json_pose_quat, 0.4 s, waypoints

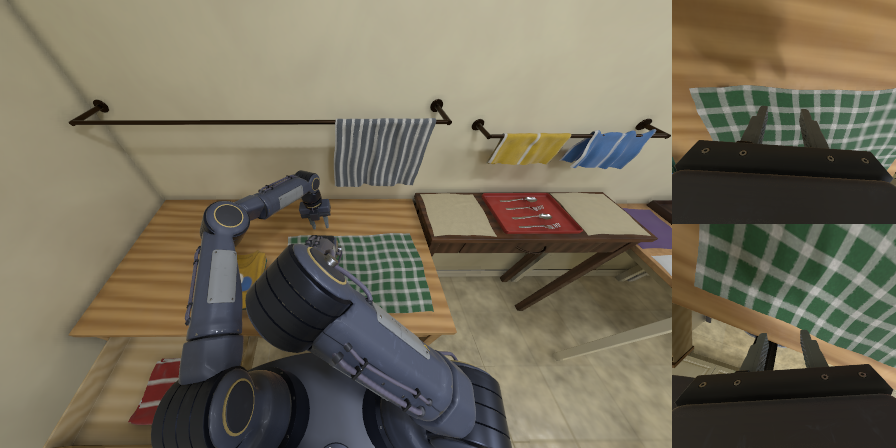R 340 36 908, -17 0 -99, 49 -87 -9, 43. L 646 64 907, 0 -16 -99, 0 -99 16, 42. Base. Head 0 49. Camera 52 1 1597, 66 0 -75, 0 -100 0
{"right": {"position": [0.340, 0.036, 0.908], "rotation": [0.023, -0.962, -0.258, 0.081], "gripper": 0.043}, "left": {"position": [0.646, 0.064, 0.907], "rotation": [0.079, 0.997, -0.001, -0.002], "gripper": 0.042}, "base": [0.000, 0.000, 0.000], "head": [0.000, 0.851]}

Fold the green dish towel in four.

{"right": {"position": [0.343, -0.064, 0.882], "rotation": [0.006, -0.984, -0.042, 0.173], "gripper": 0.046}, "left": {"position": [0.648, -0.055, 0.882], "rotation": [0.007, 1.000, -0.001, -0.001], "gripper": 0.045}, "head": [-0.002, 0.851]}
